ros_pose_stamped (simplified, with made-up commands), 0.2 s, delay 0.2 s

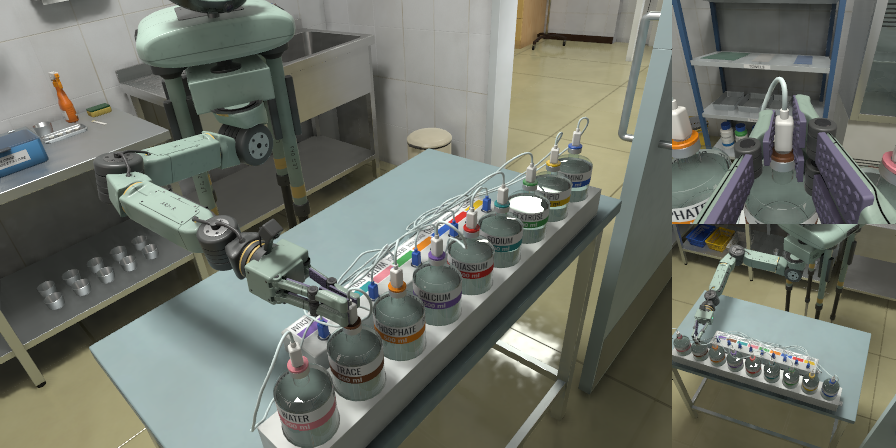R 965 21 215, 83 55 -8, 56 -83 2, 14. Base. Camera 1464 -99 666, -82 21 -53, 31 94 -12
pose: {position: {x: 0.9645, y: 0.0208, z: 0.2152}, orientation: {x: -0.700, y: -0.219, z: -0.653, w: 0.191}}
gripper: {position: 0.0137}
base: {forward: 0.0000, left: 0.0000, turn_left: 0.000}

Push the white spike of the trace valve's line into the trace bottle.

pose: {position: {x: 0.9643, y: 0.0212, z: 0.2160}, orientation: {x: -0.700, y: -0.219, z: -0.653, w: 0.191}}
gripper: {position: 0.0259}
